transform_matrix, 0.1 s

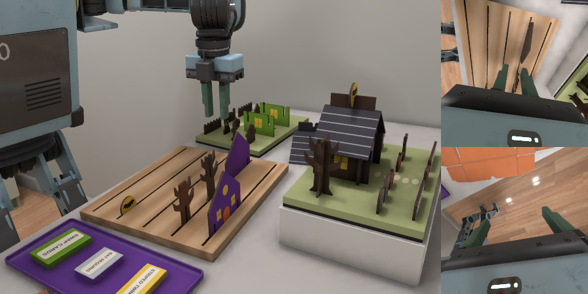R 310 -507 1057, 0 0 -100, 0 -100 0, 110. L 479 238 975, -1 0 -100, 98 20 -1, 27. Base. Camera 1026 -334 1235, -63 67 -40, 74 67 -5
right matrix: 1.000 0.000 -0.001 0.310 0.000 -1.000 -0.001 -0.507 -0.001 0.001 -1.000 1.057; gripper: 0.110
left matrix: -0.204 0.979 -0.008 0.479 0.979 0.204 0.000 0.238 0.002 -0.007 -1.000 0.975; gripper: 0.027
base: 0.000 0.000 0.000

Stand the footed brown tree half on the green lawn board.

right matrix: 1.000 0.000 0.000 0.310 0.000 -1.000 0.000 -0.507 0.000 0.000 -1.000 1.057
left matrix: -0.211 0.977 -0.001 0.507 0.977 0.211 0.000 0.193 0.001 -0.001 -1.000 0.972
